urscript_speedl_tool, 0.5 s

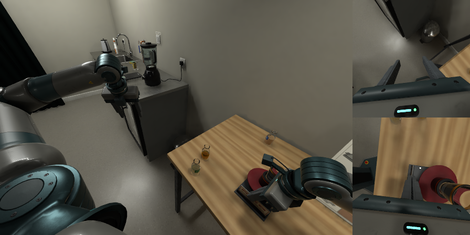R 287 528 199, -15 96 22, 82 0 58, 2. L -219 370 503, -2 94 34, 100 0 7, 77. Base. Head 33 38. Camera 579, 0 61 79, 100 0 0

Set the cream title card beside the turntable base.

speedl(in_tool([0.001, -0.001, 0.002, 0.00, 0.00, 0.00]), a=5) # right
rq_move(221) # right
speedl(in_tool([0.000, 0.000, 0.000, 0.00, 0.00, 0.00]), a=5) # left
rq_move(102) # left
set_base([0.000, 0.000, 0.000])
set_head([0.00, 0.00])
